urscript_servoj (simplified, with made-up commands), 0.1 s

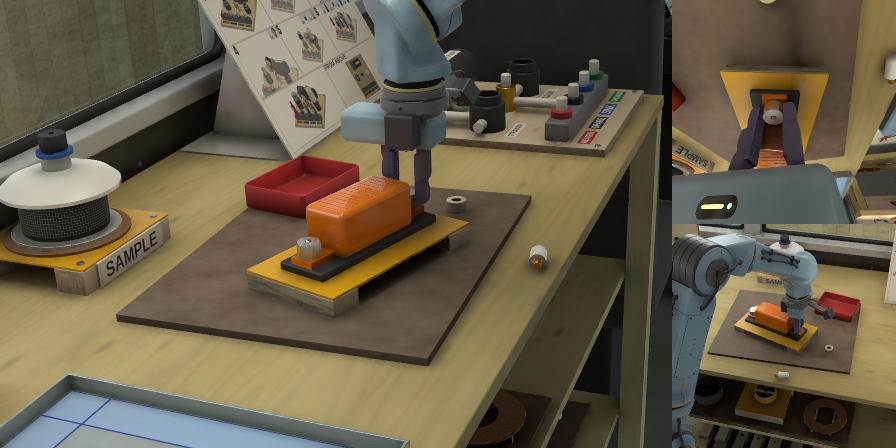R joints 21 22 -3 102 -16 65 -131, 500 -191 925, 1 0 -100, -100 3 -1, 23. Torso joints 395. Camera 96 807 1331, 42 -83 -38, -90 -43 -6
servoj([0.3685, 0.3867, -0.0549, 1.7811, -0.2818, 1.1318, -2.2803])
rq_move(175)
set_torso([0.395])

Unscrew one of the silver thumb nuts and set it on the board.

servoj([0.4176, 0.3907, 0.0029, 1.7739, -0.3070, 1.1354, -2.5079])
rq_move(139)
